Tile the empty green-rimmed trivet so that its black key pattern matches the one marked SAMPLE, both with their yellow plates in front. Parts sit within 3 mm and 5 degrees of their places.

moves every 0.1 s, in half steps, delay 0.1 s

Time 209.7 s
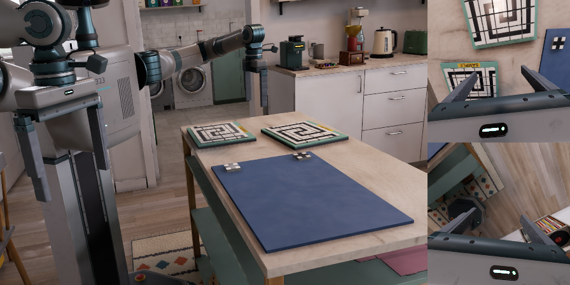C518 R435564406500600500455500411128e354494397 L536584631500600500535500406128e487537693

done
